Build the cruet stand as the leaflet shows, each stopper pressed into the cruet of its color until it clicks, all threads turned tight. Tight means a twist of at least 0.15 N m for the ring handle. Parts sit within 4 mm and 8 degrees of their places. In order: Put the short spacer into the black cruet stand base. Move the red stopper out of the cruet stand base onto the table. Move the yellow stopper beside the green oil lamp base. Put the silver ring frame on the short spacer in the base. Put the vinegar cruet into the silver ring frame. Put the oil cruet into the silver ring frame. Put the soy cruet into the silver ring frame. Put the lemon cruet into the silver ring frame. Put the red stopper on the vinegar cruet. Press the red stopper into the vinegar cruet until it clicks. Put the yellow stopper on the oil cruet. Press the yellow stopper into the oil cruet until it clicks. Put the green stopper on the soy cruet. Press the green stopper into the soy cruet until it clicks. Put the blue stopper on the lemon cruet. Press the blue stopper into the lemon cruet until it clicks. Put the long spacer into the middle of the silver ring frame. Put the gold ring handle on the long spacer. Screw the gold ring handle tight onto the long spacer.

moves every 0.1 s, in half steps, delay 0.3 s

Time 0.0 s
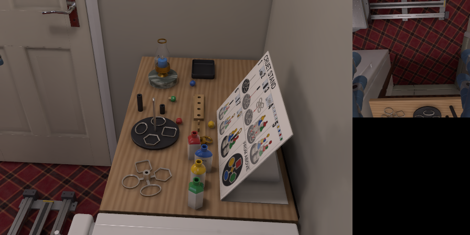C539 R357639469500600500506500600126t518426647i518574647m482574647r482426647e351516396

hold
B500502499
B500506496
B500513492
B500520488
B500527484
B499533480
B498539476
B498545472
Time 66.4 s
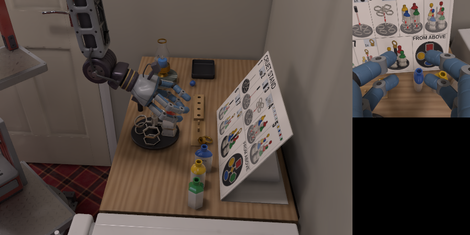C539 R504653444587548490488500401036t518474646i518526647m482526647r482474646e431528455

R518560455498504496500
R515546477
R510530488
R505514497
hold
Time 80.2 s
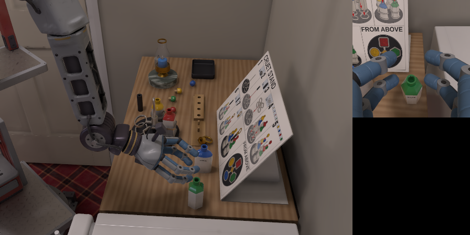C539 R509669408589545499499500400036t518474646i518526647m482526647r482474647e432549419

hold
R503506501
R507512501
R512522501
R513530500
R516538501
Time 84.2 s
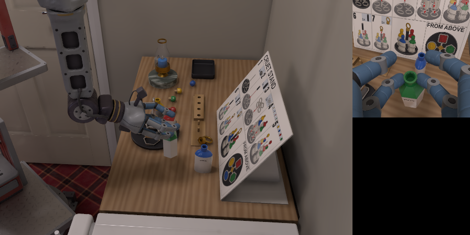C539 R493663444586545523526500403036t518474646i518526647m482513649r482483650e433540431

R462504564502486499500
R476506541502490499500
R485508523500494500500
hold
R499502503500498500500
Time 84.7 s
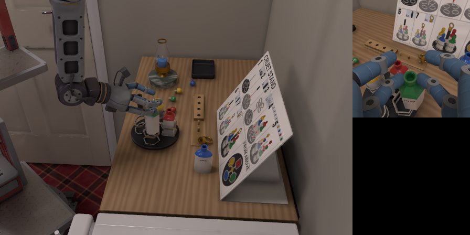C539 R480661467581545537541500409036t518474646i518526647m482513649r482483650e435538442

hold
hold
hold
R502504499501498502500
R504506498499494503500
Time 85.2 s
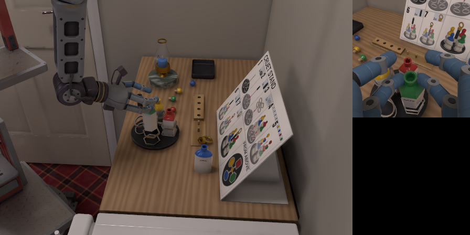C539 R478662470580545539544500410036t518474646i518526647m482513649r482483650e436540443

R505508497500492504500
R506508499500492504500
R504510500
R502508499
R498506501
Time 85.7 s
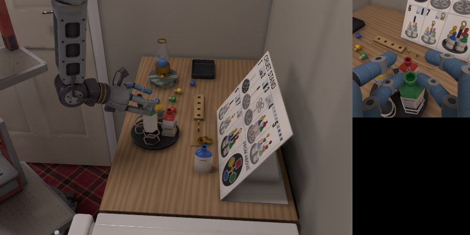C539 R479663470579546541547500411036t518474646i518526647m482513649r482483650e436540442

R500504500
R500504500
hold
R498502501
R500504500
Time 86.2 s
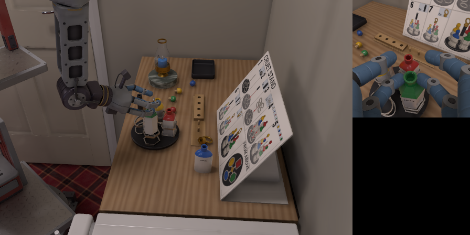C539 R479665470577547544549501413036t518474646i518526647m482513649r482483650e436541441

R500508500
R500510500
R500510500
R500510500
R500510500
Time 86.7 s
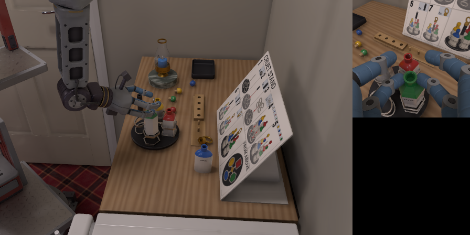C539 R479666470577547544549501413036t518474646i518526647m482513649r482483650e437542441

R500512500
R500512500
R500512500
R500512500
R500512500
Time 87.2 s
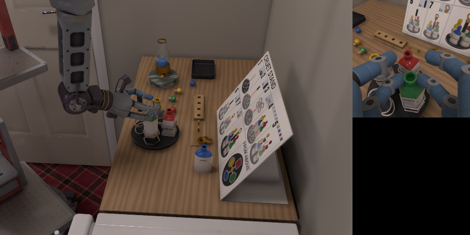C539 R479669470577547544549501413036t518474646i518526647m482513649r482483650e438545440

R500510500
R498510501
R498512501
R499512498
R501510497
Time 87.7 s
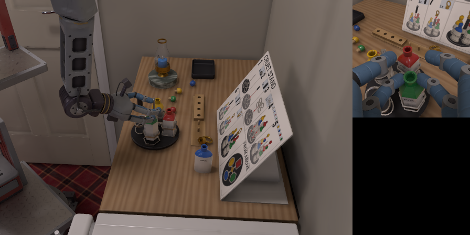C539 R479672470577547544549501413036t518474646i518526647m482513649r482483650e440548440

R500510500
R500512500
R500512500
R500512500
R500510500
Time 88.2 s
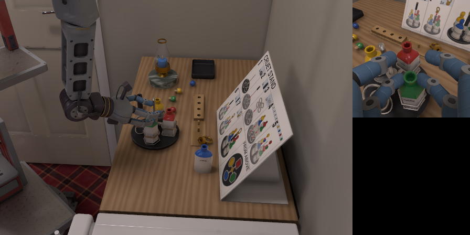C539 R479675470577547544549501413036t518474646i518526647m482513649r482483650e441551440

R500500500
hold
hold
hold
hold
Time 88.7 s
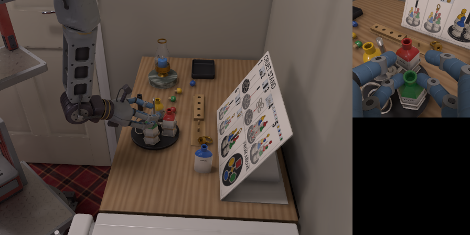C539 R479677470577547544549501413036t518474646i518526647m482513649r482483650e442553439

R500500500
Rm500494498r500506498
Rm500514500r500491500
Rr500486500
Rm500513499r500484500
Rr500494499
Rm500500499r500502498
Rm500498499r500506498
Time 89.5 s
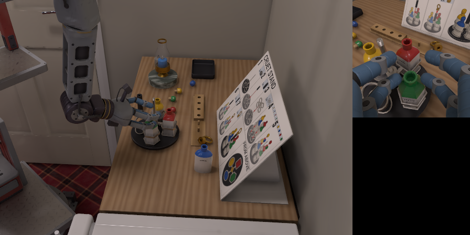C539 R479677470577547544549501413036t518474646i518526647m482523649r482475650e441553440

Rr500505498
Rm500498499
Rm500499499r500501499
hold
hold
R500490500m500502500r500498500
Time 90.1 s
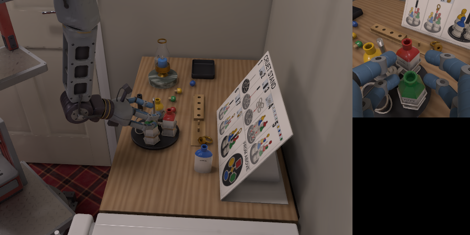C539 R479677470577547544549501413036t518474646i518526647m482524647r482476647e441553440

R502476499
R507452496
R517434489500502500500
R532418479500508500500
R546416470498516501500
R562426462497532499500
R574442456499550498500
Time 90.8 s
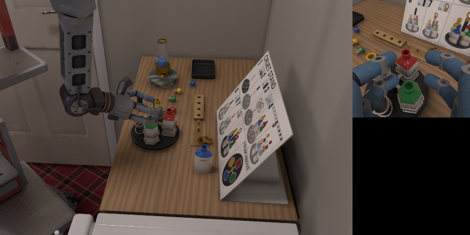C539 R480670469577547543549501413036t518474646i518526647m482526647r482474647e438544440

R581466453499566498500
R580488449498576496500
R576512451496580497500
R570528456498582496500
R561546465499578498500
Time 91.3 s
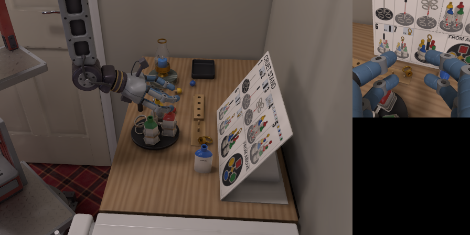C539 R497652458587547516518500402036t518474646i518526647m482526647r482474647e431528450

R549560473499572498500
R536566482500558500500
R524564490500544500500
R514550493500526500500
R508534494500512500500
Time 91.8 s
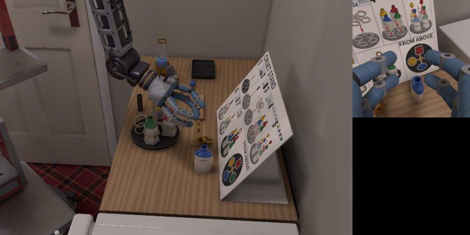C539 R513659446579545459454500411036t518474646i518526647m482526647r482474647e438540470

R504516496
hold
hold
hold
R501506497
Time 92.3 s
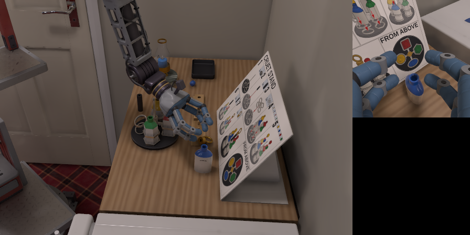C539 R517670444569545443436500423036t518474646i518526647m482526647r482474647e443552476

R502512495
R506524490500502500500
R512532487500504500500
R515538486
R513536485499502503500
